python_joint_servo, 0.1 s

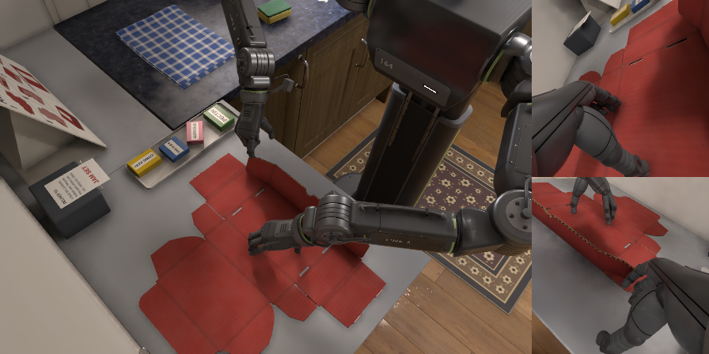R joints 101 70 -123 131 57 -37 68, 414 -174 34, -16 31 -94, 97 25 -8, 45, tips 12 0 101, 12 78 102, 6 37 62, -8 34 55, -18 33 50. L joints 75 30 -88 85 79 -45 -2, 571 22 14, 2 -2 -100, -53 85 -2, 79, tips 13 6 103, 17 -85 105, 3 -85 105, -10 -86 102, -24 -85 87. Torso joints 748. Base. Camera 886 275 841, -42 -39 -82, -70 71 2
right.servo_j([1.763, 1.225, -2.149, 2.287, 0.992, -0.645, 1.185])
right.gripper.move(0.045)
right.move_thumb(0.012, 0.000, 0.101)
right.move_index(0.012, 0.078, 0.102)
right.move_middle(0.006, 0.037, 0.062)
right.move_ring(-0.008, 0.034, 0.055)
right.move_little(-0.018, 0.033, 0.050)
left.servo_j([1.310, 0.521, -1.536, 1.490, 1.375, -0.788, -0.042])
left.gripper.move(0.079)
left.move_thumb(0.013, 0.006, 0.103)
left.move_index(0.017, -0.085, 0.105)
left.move_middle(0.003, -0.085, 0.105)
left.move_ring(-0.010, -0.086, 0.102)
left.move_little(-0.024, -0.085, 0.087)
torso.move(0.748)
base.move(0.000, 0.000, 0.000)

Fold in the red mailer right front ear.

right.servo_j([1.764, 1.133, -2.125, 2.184, 1.069, -0.624, 1.158])
right.move_index(0.012, 0.079, 0.102)
right.move_ring(-0.008, 0.035, 0.055)
right.move_little(-0.017, 0.033, 0.050)
left.servo_j([1.301, 0.510, -1.545, 1.469, 1.387, -0.798, -0.056])
left.gripper.move(0.064)
left.move_thumb(0.015, 0.004, 0.103)
left.move_index(0.017, -0.086, 0.106)
left.move_middle(0.005, -0.077, 0.107)
left.move_ring(-0.011, -0.086, 0.102)
left.move_little(-0.024, -0.086, 0.087)
